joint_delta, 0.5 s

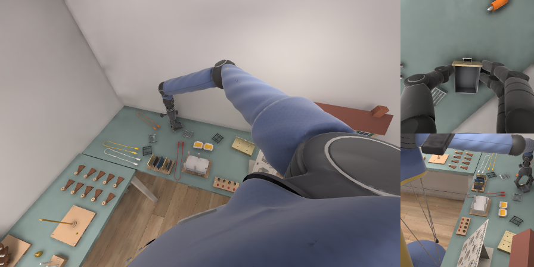R joints 76 23 -110 59 -61 1 141, 910 -230 28, 0 0 -100, 98 -21 0, 55, tips 0 -39 176, 15 39 178, -15 38 178. Torso joints 928. Base. Camera 125 -42 936, 53 -30 -80, -49 -87 0

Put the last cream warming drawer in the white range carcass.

R510503492511500505509485t500511498i500490498m500491498 T501
